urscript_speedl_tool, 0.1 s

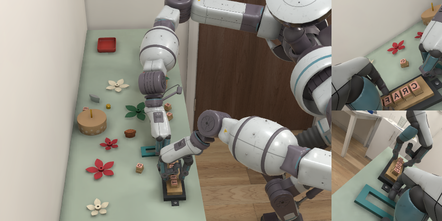R -6 1119 1244, 0 100 -2, 13 -2 -99, 26, tips 24 26 135, 25 90 136, 9 55 92. L 34 1070 1069, -1 100 0, 99 1 14, 15, tips 21 -33 153, 23 -84 155, 9 -53 87. Base. Camera 1920, 0 60 80, 100 -1 0

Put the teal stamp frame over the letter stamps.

speedl(in_tool([0.000, 0.000, 0.000, 0.00, 0.00, 0.00]), a=5) # right
rq_move(208) # right
set_thumb([0.005, 0.018, -0.002]) # right
set_index([0.004, -0.017, -0.004]) # right
set_middle([0.000, -0.005, -0.015]) # right
speedl(in_tool([0.000, 0.000, 0.000, 0.00, 0.00, 0.00]), a=5) # left
rq_move(221) # left
set_thumb([0.000, 0.000, 0.000]) # left
set_index([0.000, 0.000, 0.000]) # left
set_middle([0.000, 0.000, 0.000]) # left
set_base([0.000, 0.000, 0.00])
